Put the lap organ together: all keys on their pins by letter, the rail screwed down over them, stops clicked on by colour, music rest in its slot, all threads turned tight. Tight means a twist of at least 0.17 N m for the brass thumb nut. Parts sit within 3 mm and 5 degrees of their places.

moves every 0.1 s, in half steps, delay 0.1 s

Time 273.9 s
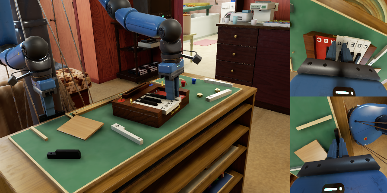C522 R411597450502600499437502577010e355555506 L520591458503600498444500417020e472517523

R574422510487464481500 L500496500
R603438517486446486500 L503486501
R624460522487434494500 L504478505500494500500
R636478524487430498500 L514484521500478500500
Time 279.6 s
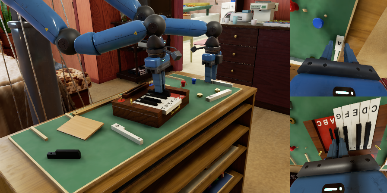C522 R509588468506600502445505417010e428541483 L572603533500600499567501575037e497529560

R500514500502500506500
R500514500504500505500
R500510500503500503500
R500506500
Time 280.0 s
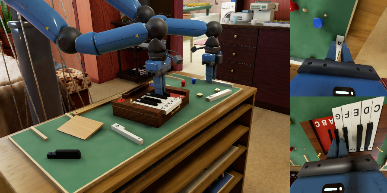C522 R509591468503600504444505417010e429540482 L572603533500600499567501575020e497529560

hold
hold
hold
R500502500500500500510 L500492500
R500502500500500500506 L499482498
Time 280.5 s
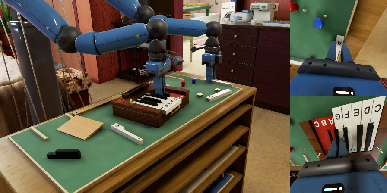C522 R509591468503600504444505417010e430540482 L571603533500600499567501575020e497529560

L495460491500510500500
L486438479500524500500
R499498498 L471426461500546500500
R499496498 L461428444502568499500
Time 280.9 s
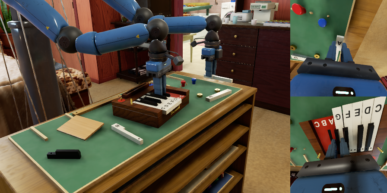C522 R509591468502600504444504417016e430540482 L570594531500600499573501569020e495532559

R499480498500502500500 L453450432502582499500
R497466497499506498500 L449472427500590500500
R492460490495522491500 L449490427499592498500
R486466479493542486512 L449498427499592498500
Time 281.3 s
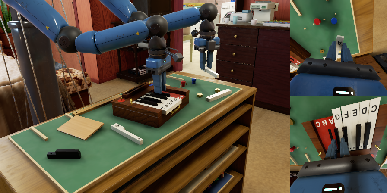C522 R509587467503600503443505418016e430540482 L561583517500600500599500516020e489535553

R477478470497564484500 L448498425499592498500
R470492462502580487500 L450498424499592498500
R464500460508588493500 L450500424501590497500
R464500460511590496500 L450500424501590497500
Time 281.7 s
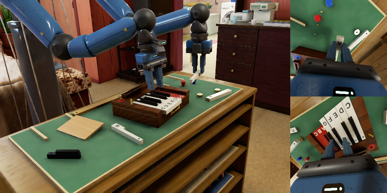C522 R504582461514599497413510451028e422546482 L550582501501600499586498449020e484537546

R463500460512590498500 L449500427501592497500
R463500460512592498500 L449500427501592497500
R463500460512592498500 L451498426501592497500
R463500460511590496500 L451498426501592497500
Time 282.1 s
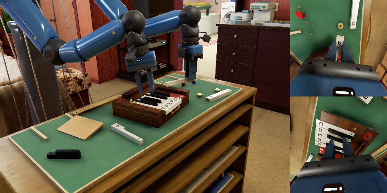C522 R496583452514599496403514519028e416550479 L538583485502600499533499406020e478536538

R461500461511590496500 L451500426501590497500
R463500460511592496500 L452500430501584497500
R462500458512592498500 L461502444499568498500
R463500460512590498500 L471508461499552498500
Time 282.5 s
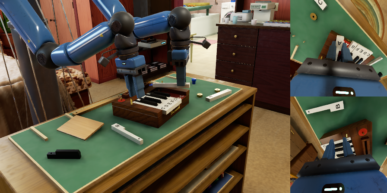C522 R488583444514599495438513577028e411552476 L528583468503600499467500406020e474532530

R463498460511590496500 L484514480499530498500
R463498460511590496500 L495518493
R461500461511592496500 L499512498500502500500
R463500460511592496500 L500504500
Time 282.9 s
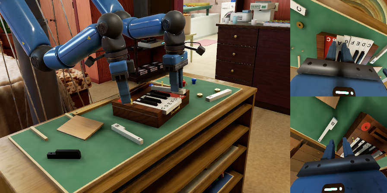C522 R480582434513599495502505600028e407554473 L524586463504600498445500417020e472531527

R463500460511590496500
R463500460511590494500
R463500460511590494500
R463500460511590496500
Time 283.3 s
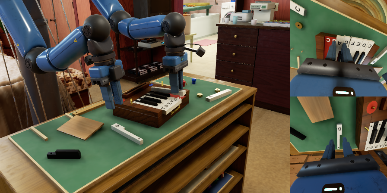C522 R471583426513599494565496576028e403555471 L524586463504600498444500417020e472531527

R463498460511592496500
R463498460511592494500
R463498460511590494500
R461500461511590496500
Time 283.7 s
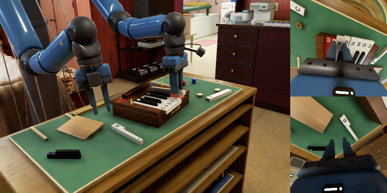C522 R463583417513599494598488516028e399556468 L524586463504600498444500417020e472531527

R461500461511590496500
R463500460509592495500
R463498460509592495500
R463498460511590494500
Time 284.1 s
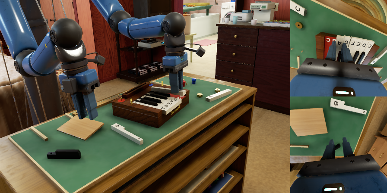C522 R455583408512599493585486449028e396556465 L524586463504600498444500417020e472531527

R463502460511590494500
R463506460509590497500
R464524464511582502500
R468542471513570508500
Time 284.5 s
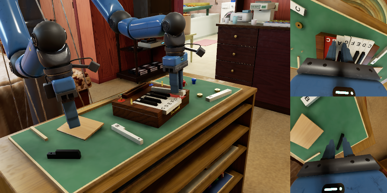C522 R447583399511599493533490406028e394555461 L524586463504600498444500417020e472531527

R475550483511550513500
R485548493509528514500
R495530498505510509500
R497510499
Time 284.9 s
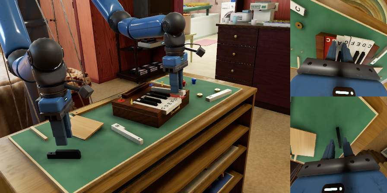C522 R441593395501600499495499400028e394553458 L524586463504600498444501417020e472531527

hold
R499500503
R501500502500500500500
hold
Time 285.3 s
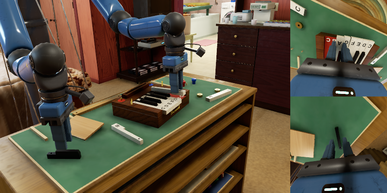C522 R441595395500600500494500400028e394553457 L524586463504600498444501417020e472531527

R500500500
R498504501 L497502499
R496510501500502500500 L495504498
R496520501 L495506498
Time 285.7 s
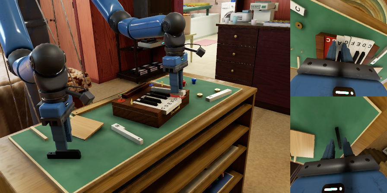C522 R441595395500600500494500400028e394553457 L524587463504600498444500417020e472531527

R496526499500502500500 L496508499
R497524499 L496508499
R500516500500500500472 L497506499
R500508500 L499506498
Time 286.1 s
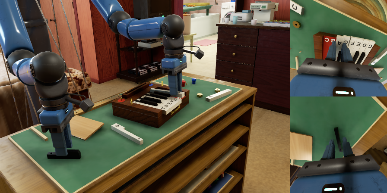C522 R440600395500600500492500400028e394554458 L523588462504600498444501417020e472531527

L500510500
L500510500
L500508500
L500504500
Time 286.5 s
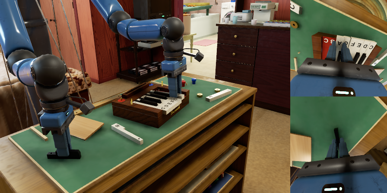C522 R440601395500600500493500400010e394554458 L523590462504600498444501417020e472531527

hold
hold
R501492502 L500500500500500500510
R501480502499498498500 L500500500500500500505
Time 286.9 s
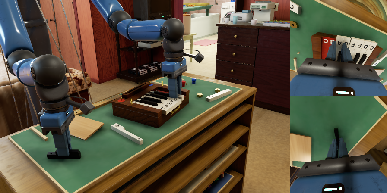C522 R440601395500600500493500400010e394554458 L523591462504600498444501417020e472531527

R506458504496490495500 L500500500
R512438511492478490500
R524424521486454486500
R536420530483432483500 L500496500
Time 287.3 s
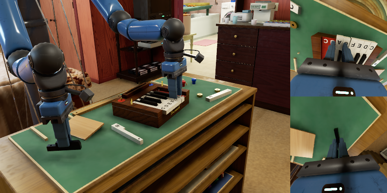C522 R442593396504600497501497400010e393555459 L523591462503600498444501417025e472531527

R542436536481418488500 L501484502500498500500
R542458540479412495500 L501474504500494500500
R543480544482410502500 L503482509498478501500
R541494545484410508500 L508492516498458501500
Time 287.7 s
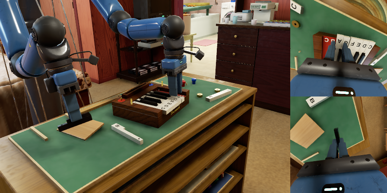C522 R450579403517598489555481419010e393557464 L523588462503600498446501416025e472531527

R541500543484410510500 L514496527499436503500
R541500543484410508500 L516496535499420503512
R541498543482410509500 L518498538497412503500
R539498544482410509500 L518496538497408503500
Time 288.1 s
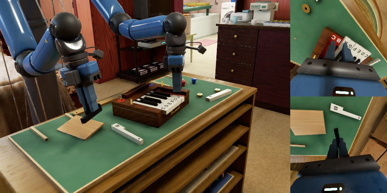C522 R459579413519598489594479474010e396557468 L525587468503600498488499401025e472534530

R539500544482412510500 L518496540499408503500
R539500544482412510500 L518496538499408504500
R541500543482410509500 L518498538499408503500
R541500543484410508500 L518498538499408503500
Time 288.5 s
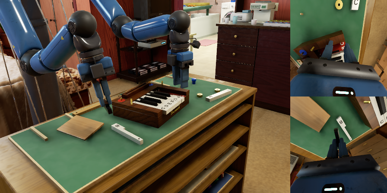C522 R468578422519598488590487542010e399557471 L530586476502600499555498416037e474537535

R541498543482410510500 L518498538499408503500
R541498543482410510500 L518496538499408503500
R539500545482412509500 L518498538499408503500
R539500545482412509500 L518498538499410503500
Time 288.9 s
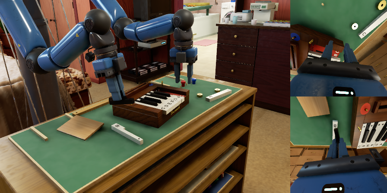C522 R477578432520597489543502590010e403556474 L533586485502600499596498471037e475540540

R539498544482410510500 L518496538499410503500
R538498542482410510500 L518496538501408502500
R541498543480410509500 L518496538501408502500
R541500543480412509500 L518498538499408503500
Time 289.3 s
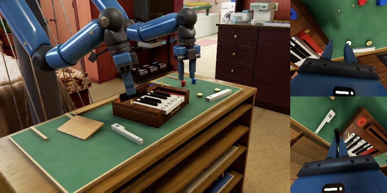C522 R486578441520597489476516596010e408555477 L538585493501600499592499539037e476541544

R539498544482412509500 L518498538499410503500
R539498544482410510500 L516496535501418502500
R539500544481410511500 L511498526501436502500
R541500543480412509500 L508498516500456500500
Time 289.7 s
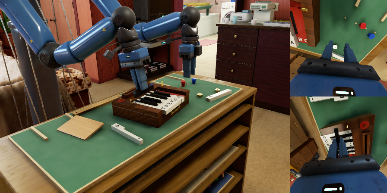C522 R494578451520597489421523557010e413552480 L541584501500600499548500588037e478542548

R539500544482412509500 L505498509500476500500
R539498544482410510500
R541498543481410511500
R541498543480412509500
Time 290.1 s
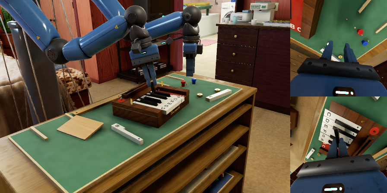C522 R503579461520597488402519491010e418549484 L543584504500600499528501596037e478542549

R538500542482414509500
R536504540484418510500
R527518533490434514500
R517530524500454517500
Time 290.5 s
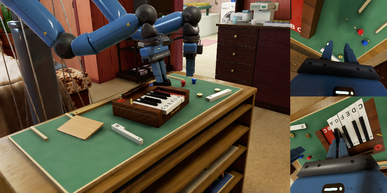C522 R512579470520597488427507432010e424545487 L543584503500600499528501596037e478542549

R505532515510476522500
R496524508514492527500
R494512502510498518500
R496502501505500507500
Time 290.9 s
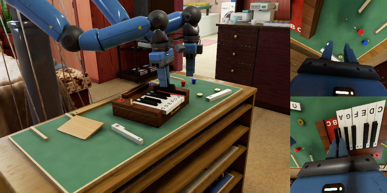C522 R514585474506600496444500417010e432538486 L543584503500600499529501596037e478542549

hold
hold
R497502499
R497506499
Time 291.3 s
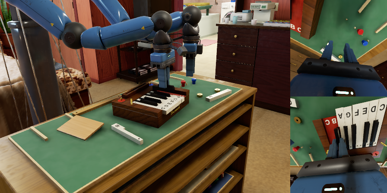C522 R513586474503600498444500417010e433537486 L543584503500600499529501596037e478542549

R496508499
R496508499
R495506498
R496506499
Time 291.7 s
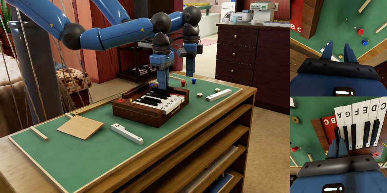C522 R513587473503600498444500417010e432537486 L543584503500600499529501596037e478542549

R498510501501500502500
R500514500501500504500
R500512500503500503500
R500510500503500503500
